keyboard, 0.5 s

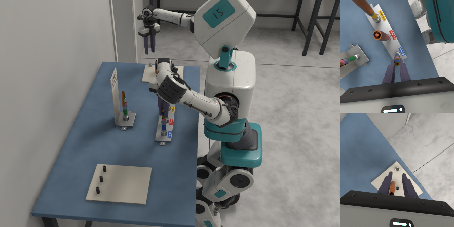R -117 1048 1953, 0 100 0, 79 0 61, 35. L -20 1017 1289, 0 100 0, 90 0 -43, 15. Base. Camera 2008, 1 62 78, 100 -1 0

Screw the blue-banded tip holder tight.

L> e53 x15
